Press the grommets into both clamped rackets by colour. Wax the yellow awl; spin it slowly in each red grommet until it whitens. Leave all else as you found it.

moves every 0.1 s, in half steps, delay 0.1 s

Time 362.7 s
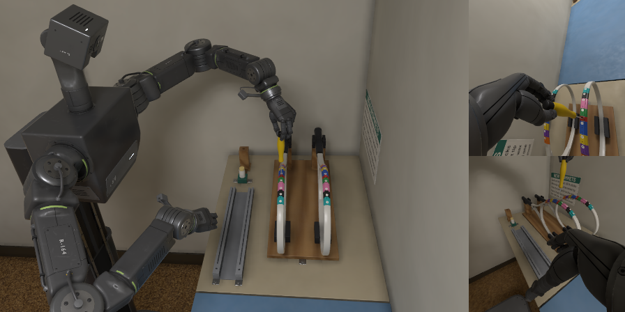C533 R456699471466580550587506550081t513490603i518589604m503590605r489590602l476588586e413661372 L523663522504600503437500578010t512473604i520450605m506451605r491464547l482465543e460623598

L503506497497440497500
L504506499499526497500e493502506
L501508503500596500500
L498506506500630500500
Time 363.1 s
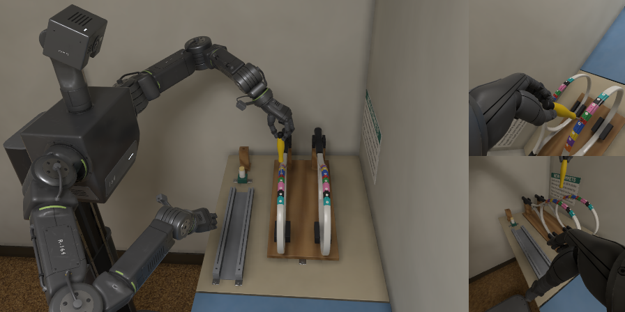C533 R456699470466580550587506550081t513490603i518589604m503590605r489590602l476588586e413661372 L523663522503600503408502540010t512473604i520450605m506451605r491464547l482465543e462621596

L500506506498642499500
L503506503496632499500
L504506499494560498500
L501506496496476499500e491494507
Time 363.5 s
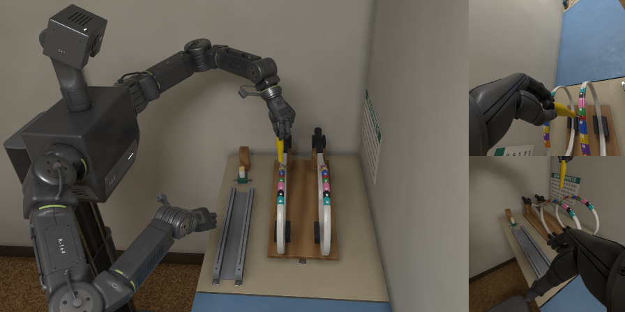C533 R456699471466580550587506549081t513490603i518589604m503590605r489590602l476588586e413661372 L523663523504600502459500591010t512473604i520450605m506451605r491464547l482465543e462624596

L496506499498406499500
L494506500498370499500
L494506500497358497500t504482494
L499506497497368497500
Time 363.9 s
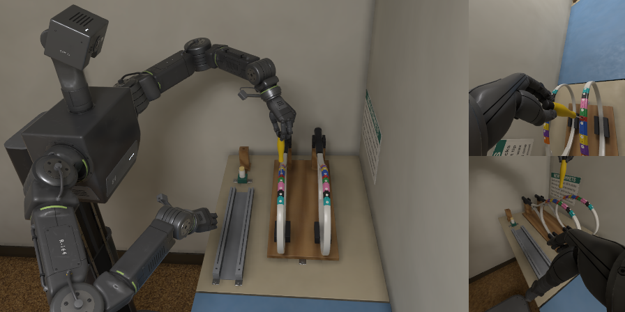C533 R456699471466580550587506550081t513490603i518589604m503590605r489590602l476588586e413661372 L523663523504600503437500577010t512473604i520450605m506451605r491464547l482465543e460622598

L503506497497440497500e510490489
L504506499499524497500
L501508503501594498500
L498506506500630500500
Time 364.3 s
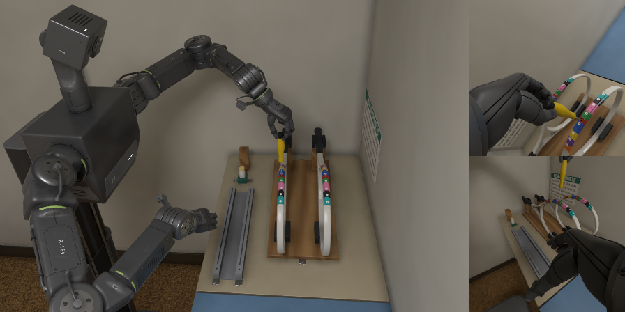C533 R456699470466580550587506550081t513490603i518589604m503590605r489590602l476588586e413661372 L523663522503600503410502544010t513473604i520450605m506451605r491464547l482465543e461620596

L500506506498644499500
L503506503496640499500e528518476
L504506499494606498500
hold
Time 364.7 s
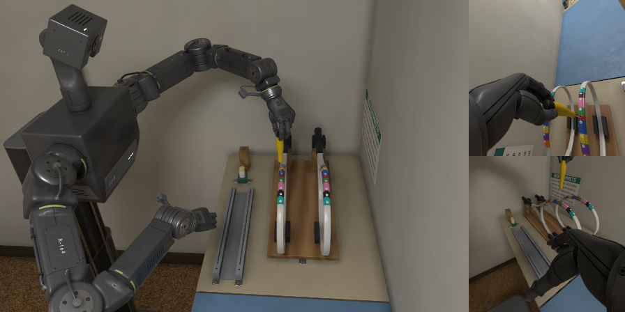C533 R456699471466580550587506549081t513490603i518589604m503590605r489590602l476588586e413661372 L523663523504600502460500592010t514473604i520450605m506451604r491464547l482465543e462623596

hold
hold
hold
L497506501
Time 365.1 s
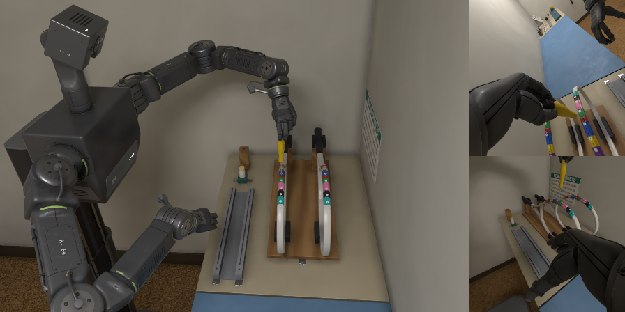C533 R456699471466580550587506549081t513490603i518589604m503590605r489590602l476588586e413661372 L523663522505600499485502599010t514473604i520450605m506451605r491464547l482465543e464624594

L500506500500496500500
L500506500500464500500
L500506500500428500500
L497504501500400500500
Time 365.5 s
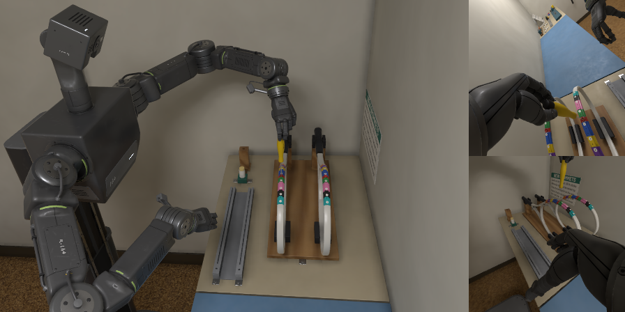C533 R456699471466580550587506549081t513490603i518589604m503590605r489590602l476588586e413661372 L523663522505600499485502599010t514473604i520450605m506451605r491464547l482465543e464623594

L496504501498386499500
L496504499498380499500
L497504497497378497500t501482494m499509496e506476489
L499504497497378497500
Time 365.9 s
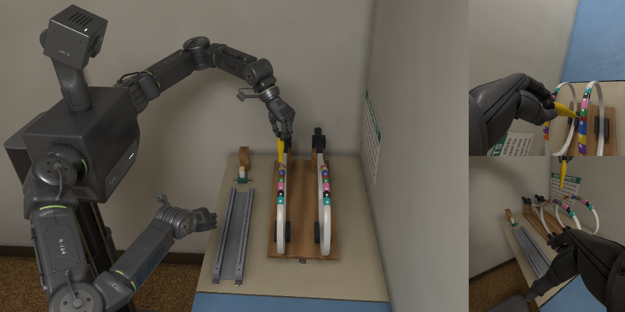C533 R456699471466580550587506550081t513490603i518589604m503590605r489590602l476588586e413661372 L523663523504600503432501573010t514473604i520450605m506451605r491464547l482465543e460621598

L501504498498390495500
L500504500499458497500
L500504500501536498500
L499506504500600500500e475516527
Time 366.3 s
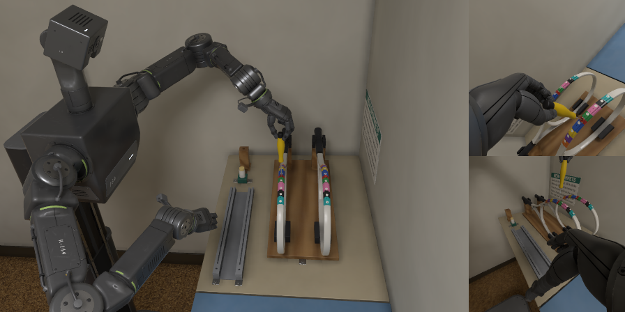C533 R456699470466580550587506550081t513490603i518589604m503590605r489590602l476588586e413661372 L523663522503600503404502526010t513473604i520450605m505450605r491464547l482465543e463618594

L498506506500632500500
L500504506498644499500
L503504503496648499500
L504504499496650499500
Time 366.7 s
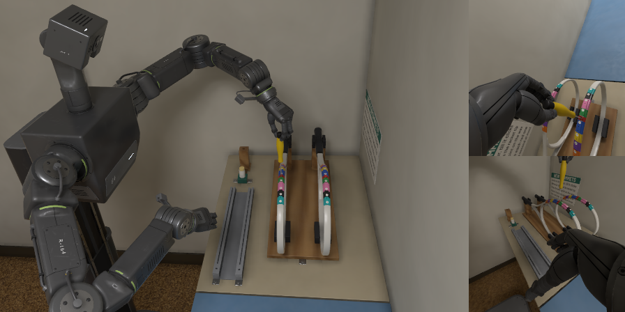C533 R456699471466580550587506549081t513490603i518589604m503590605r489590602l476588586e413661372 L522663522503600503427500569010t513473604i520450605m505450605r491464547l482465543e460620597

L503504497494636500500
L501504496494562498500
L499504497496476499500e487494512
L496504501498406499500
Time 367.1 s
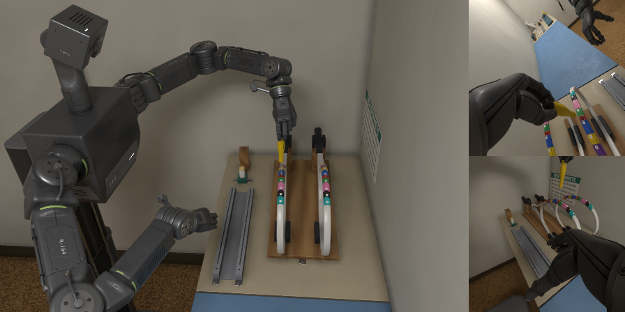C533 R457699471466580550587506549081t513490603i518589604m503590605r489590602l476588586e413661372 L524664522504600499497501600010t513473604i520450605m505451605r491464547l482465543e466624592

L493504502498370499500
L494504500496358499500
L497504497497354497500
L499506496497352497500e514468480
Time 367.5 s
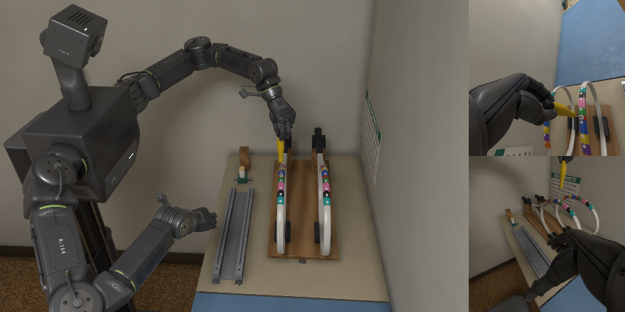C533 R456699471466580550587506550081t513490603i518589604m503590605r489590602l476588586e413661372 L523664523504600502452500588010t512473604i520450605m505450605r491464547l482465543e460621597

L501504496498358495500
L503502499498394495500
L502502501498436495500
L499502502499472496500
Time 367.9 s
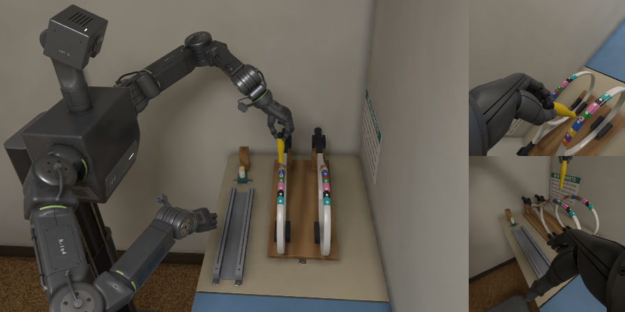C533 R456699471466580550587506550081t513490603i518589604m503590605r489590602l476588586e413661372 L523664522502600504405501530010t512473604i520450605m505450605r491464547l482465543e463616593

hold
hold
L497504501
L498500499t503484494m499510495
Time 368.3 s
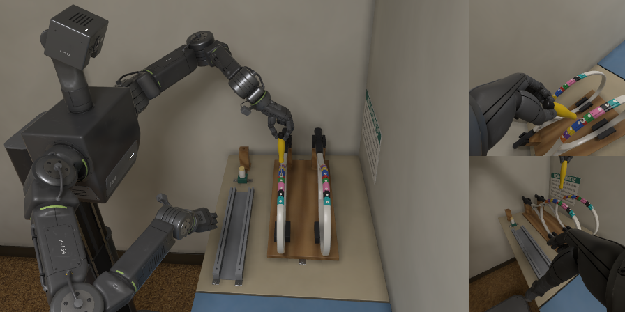C533 R456699471466580550587506550081t513490603i518589604m503590605r489590602l476588586e413661372 L523664522503600504401503512010t512472604i520449605m505450605r491464547l482465543e464615592

L498482499t503486495
L498460499i499506498m500509496
L497438501t503489497i499505498m500507497e493466495
L498422499t501491497m500505497e489452494
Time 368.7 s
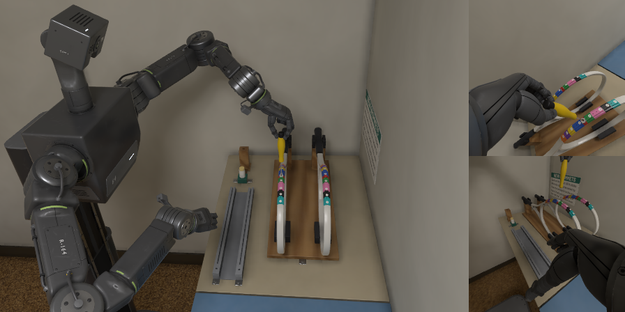C533 R457699471466580550587506549081t513490603i518589604m503590605r489590602l476588586e413661372 L523662522503600504401503511010t513473604i520449605m505451605r491464547l482465543e464615592

L516418497500502500500t500492498i499505499
L541424494500506500500m500505498
L583440490500518500500i499504499
L620460486500530500500t501490497i499505498
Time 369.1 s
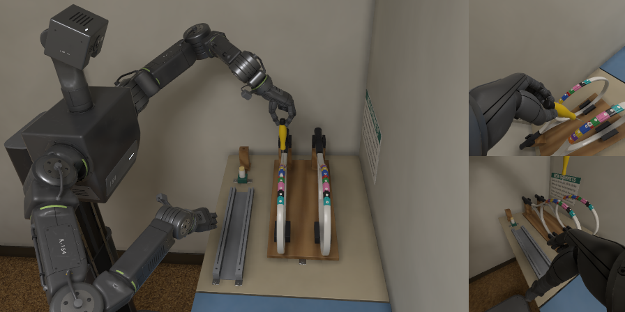C533 R456699471466580550587506550081t513490603i518589604m503590605r489590602l476588586e413661372 L525650522503600504401503513011t513473604i520449605m505451605r491464547l482465543e463608590

L644486485500538500500t501489497
L649506484501540498500t501488496i499506498m500506497
L624528488499532497500
L588540492499522496500
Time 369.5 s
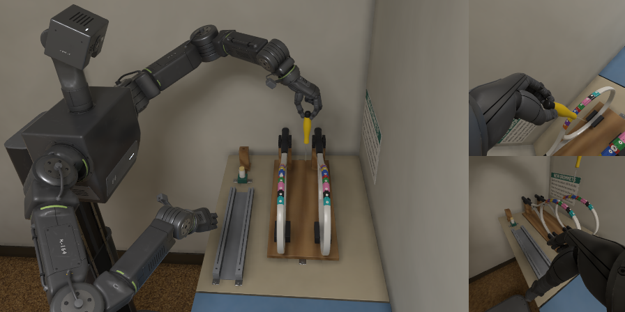C533 R457699471466580550587506549081t513490603i518589604m503590605r489590602l476588586e413661372 L546646520502600504404501530010t513473604i520449605m505451605r491464547l482465543e471609581

L548536496
L522522499
hold
Lt500491497i498505498m500505497
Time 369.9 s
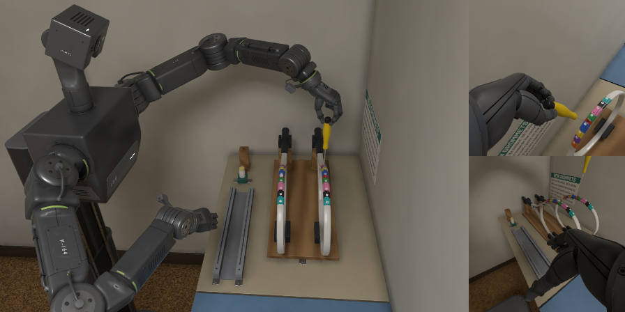C533 R457699471466580550587506549081t513490603i518589604m503590605r489590602l476588586e413661372 L557651518504600503408502538010t514473604i520449605m505451605r491464547l482465543e476613574

Lt500493498i499504499m500504498
Lt500492498
L498500499
L499500497
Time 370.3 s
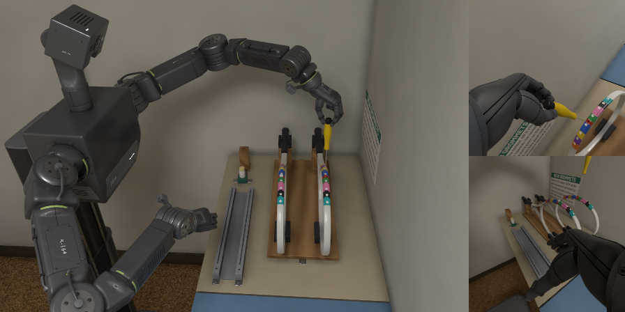C533 R456699471466580550587506549081t513490603i518589604m503590605r489590602l476588586e413661372 L558651518504600503408503539011t513473604i520449605m506451605r491464547l482465543e476613574

L501502498
L501506498
L499510497
L498512499
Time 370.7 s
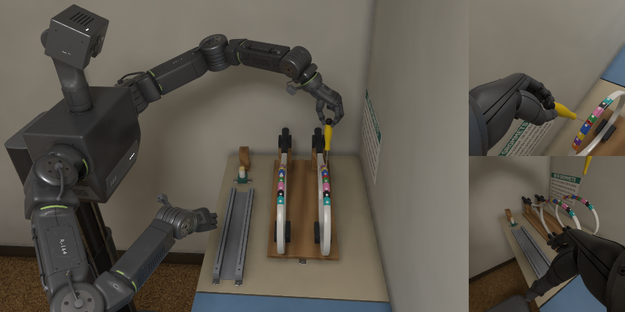C533 R456699471466580550587506550081t513490603i518589604m503590605r489590602l476588586e413661372 L558652518504600503408503539011t513473604i520449605m506451605r491464547l482465543e476613574

L496514499
L497514501
L497514501
L497514501
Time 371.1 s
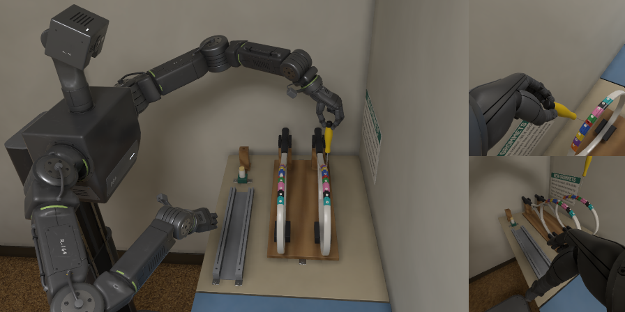C533 R456699471466580550587506550081t513490603i518589604m503590605r489590602l476588586e413661372 L558654518504600503408503539011t513473604i520449605m506451605r491464547l482465543e476614574

L497514501
L497514501
L497514501499500502500
L497514501
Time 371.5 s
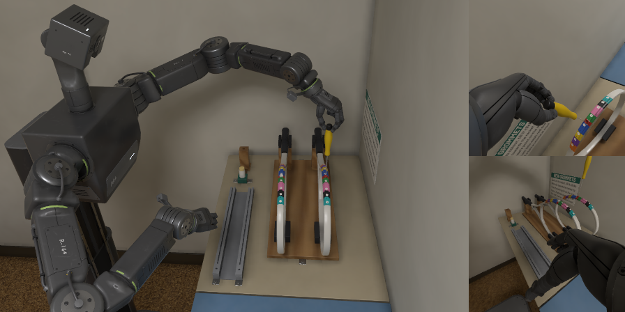C533 R456699471466580550587506549081t513490603i518589604m503590605r489590602l476588586e413661372 L558657518504600503408503539011t513473604i520449605m506451605r491464547l482465543e477615574

L498514499
L498514499
L498512499
L496512501
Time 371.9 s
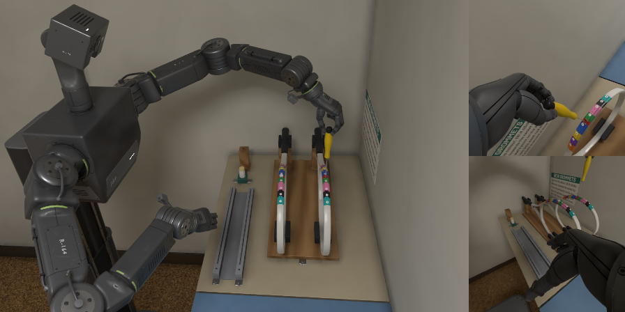C533 R456699471466580550587506549081t513490603i518589604m503590605r489590602l476588586e413661372 L558659518503600503408502539011t513473604i520449605m506451605r491464547l482465543e477617574

L496512501
L496514501
L497514501e501500496
L497516501
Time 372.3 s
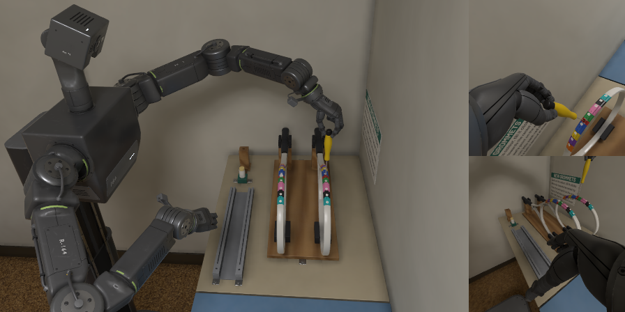C533 R456699471466580550587506550081t513490603i518589604m503590605r489590602l476588586e413661372 L558661518503600503408502538011t513473604i520449605m506451605r491464547l482465543e477617574

L498498499t500489497i499505498m499505498
Li499506498
Lm500506498
Lm500506497
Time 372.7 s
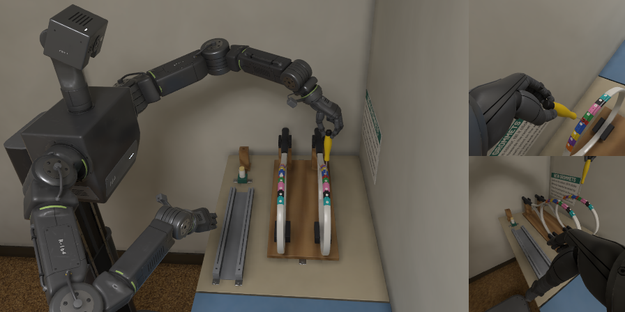C533 R456699471466580550587506550081t513490603i518589604m503590605r489590602l476588586e413661372 L558661518504600503408502539010t513473604i520449605m505451605r491464547l482465543e477617574

hold
hold
L496502501500460500500
L496506501500422500500t501485495i498508497m500508496
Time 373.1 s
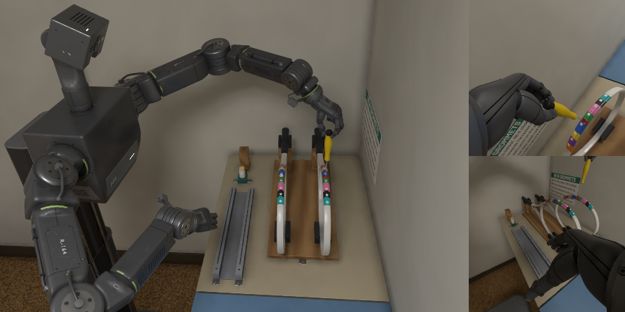C533 R456699471466580550587506550081t513490603i518589604m503590605r489590602l476588586e413661372 L558661518503600503408502538010t513473604i520449605m505451605r491464547l482465543e477617574

L496506501500388500500t501484494
L498506499501388498500t502482494i498508497
L500506500501452498500e510490467
L500506500501532498500m499509496
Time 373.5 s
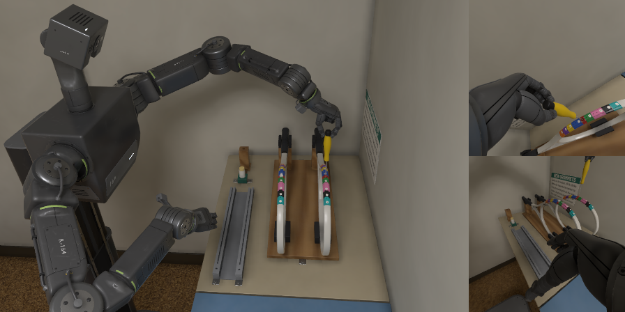C533 R456699471466580550587506550081t513490603i518589604m503590605r489590602l476588586e413661372 L558662518501600504400501501010t512473604i520450605m505451605r491464547l482465543e479614568

L499506504500598500500
L498506506500632500500
L499506508498644499500
L504504506497648497500
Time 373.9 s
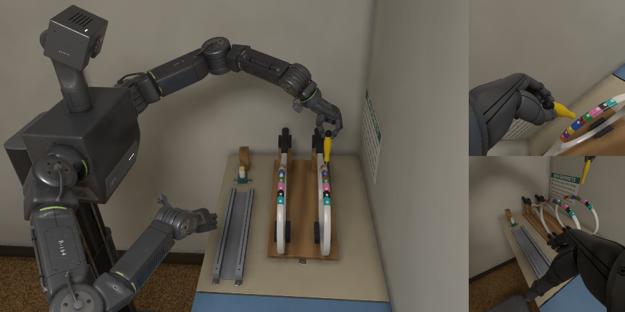C533 R456699470466580550587506550081t513490603i518589604m503590605r489590602l476588586e413661372 L558662517501600504401501513010t512473604i520450605m505451605r491464547l482465543e478616572

L506504502497650497500
L505504498495636496500e536546432
L501504498495562496500
L496504499495476496500
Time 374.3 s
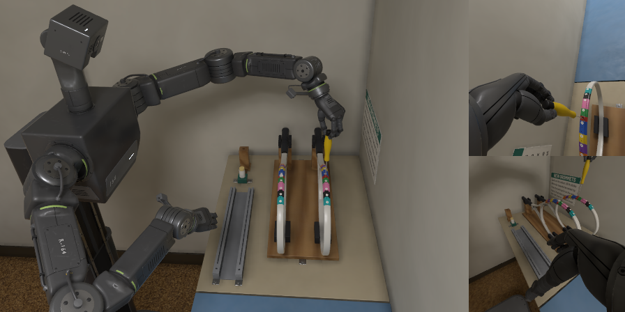C533 R456699471466580550587506549081t513490603i518589604m503590605r489590602l476588586e413661372 L559662518503600502446500584010t512473604i520450605m504451605r491464547l482465543e480624570

L495506502498406499500e475464546
L492504504498370499500
L493506502498358499500
L496506501499354497500
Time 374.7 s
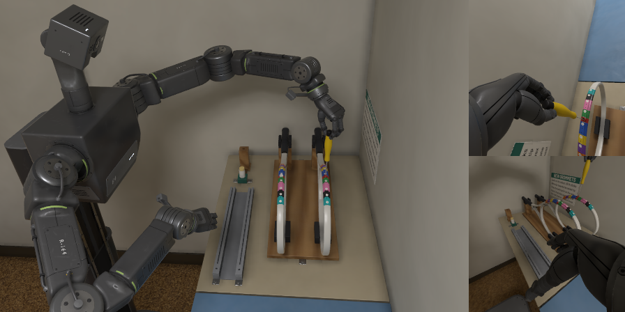C533 R456699471466580550587506550081t513490603i518589604m503590605r489590602l476588586e413661372 L559662518503600502433500574010t512472604i520449605m504451605r491464547l482465543e478621573

L499506497499352496500
L500504500501366496500e521464427
L499504502501438496500
L501504504501524496500
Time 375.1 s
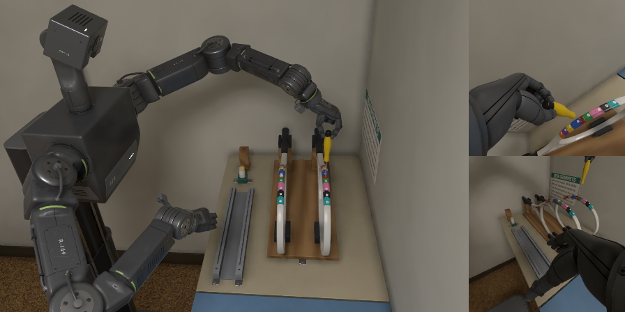C533 R456699471466580550587506550081t513490603i518589604m503590605r489590602l476588586e413661372 L558662518500600504400500505010t512473604i520449605m504451605r491464547l482465543e479613568

L499506504501596498500
L500506506498630499500
L500506506498644499500
L504504506497648497500
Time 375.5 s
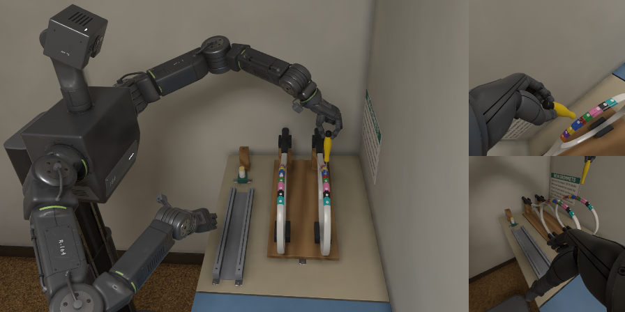C533 R456699470466580550587506550081t513490603i518589604m503590605r489590602l476588586e413661372 L558662517501600504403500523010t512472604i520449605m504451605r491464547l482465543e478615572

L506504502497650497500
L504506499495642496500e537546428
L501506498492606497500
L497504497492564497500
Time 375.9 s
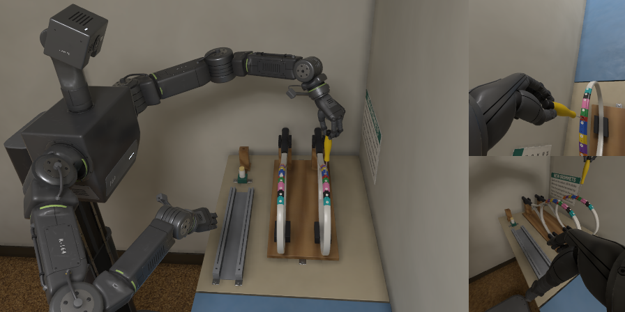C533 R456699471466580550587506549081t513490603i518589604m503590605r489590602l476588586e413661372 L559662518503600503447499585010t512472604i520449605m504451605r491464547l482465543e480624570

hold
hold
hold
hold
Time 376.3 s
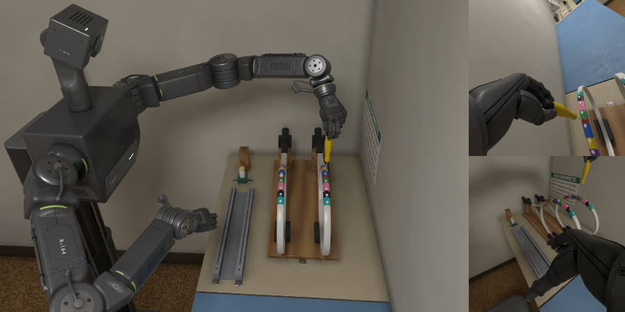C533 R456699470466580550587506550081t513490603i518589604m503590605r489590602l476588586e413661372 L559662517504600498471503596010t512472604i520449605m504451605r491464547l482465543e482625564

L499506502502464501500
L499506502502426501500e471478562
L497506503502394501500
L492508504499380497500
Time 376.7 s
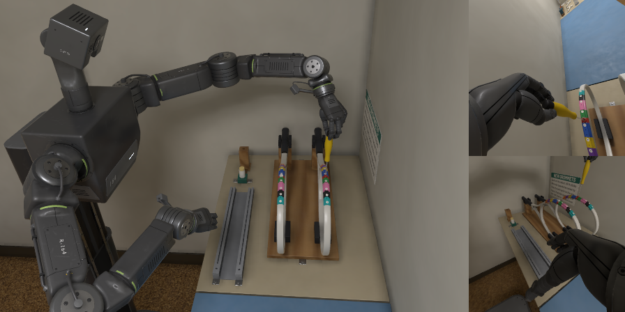C533 R456699470466580550587506550081t513490603i518589604m503590605r489590602l476588586e413661372 L559662518504600500458501591010t512472604i520449605m504451605r491464547l482465543e481624567

L493508502499376497500
L494508500497376497500e489440494
L496506499499376497500
L498506499499376497500
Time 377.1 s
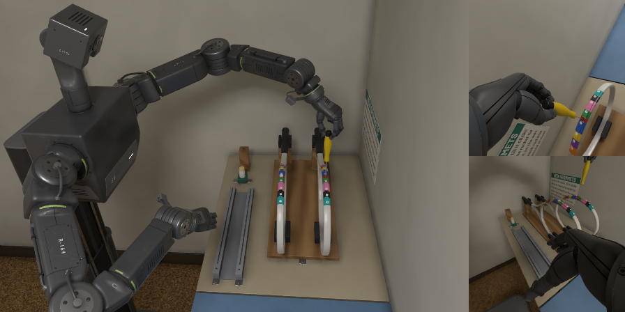C533 R456699471466580550587506550081t513490603i518589604m503590605r489590602l476588586e413661372 L558662518503600503412501547010t512472604i520449605m504451605r491464547l482465543e477616573

L499506502501374498500
L499506502501386498500e521476418
L499506504501454498500
L499506502501534498500
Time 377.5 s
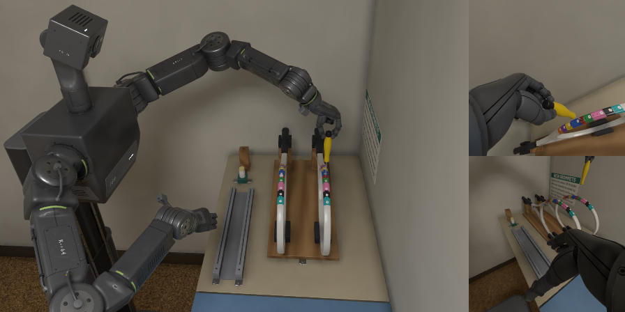C533 R456699470466580550587506550081t513490603i518589604m503590605r489590602l476588586e413661372 L558663518500600504401501483010t512472604i520449605m504451605r491464547l482465543e479609564

L499506504500600500500
L500506506500632500500e485542569
L500506506499644497500
L502506505497648497500
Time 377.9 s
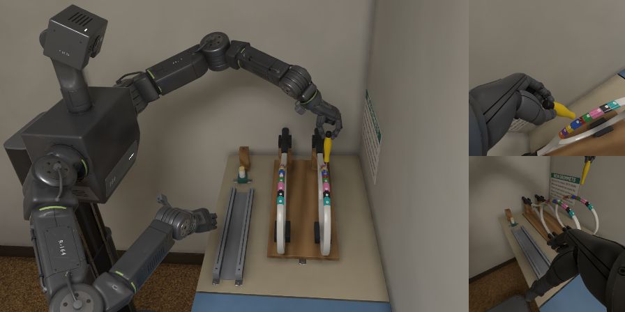C533 R456699470466580550587506550081t513490603i518589604m503590605r489590602l476588586e413661372 L558663517501600504401500514010t512472604i520449605m504451605r491464547l482465543e478611570

L506506502497650497500
L504506501495636496500t502483494i498510497
L502506501495562496500
L497506501497476497500e493486512
